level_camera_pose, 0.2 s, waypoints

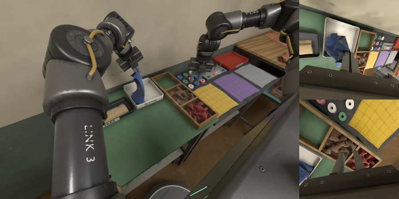R 275 468 591, 0 100 0, 99 0 -14, 26. L -44 414 574, 32 89 32, 78 -44 44, 3. Base. Camera 615, 3 74 67, 100 -5 0
R569617398500600500599500486026 L489603394532589532578456544003 B500500500

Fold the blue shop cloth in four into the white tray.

L486597392529591531580459545005
